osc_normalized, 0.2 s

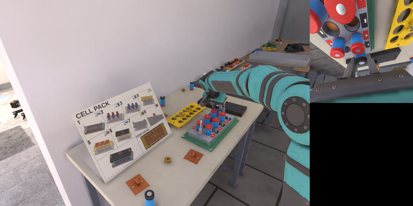R 338 -686 92, -18 -50 -85, 94 -34 0, 31. Base. Camera 292 273 605, 36 -81 -46, -92 -39 -5

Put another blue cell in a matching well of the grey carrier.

[0.004, 0.001, -0.054, 0.000, 0.000, 0.000, 0.62, 0.000, 0.000, 0.000]
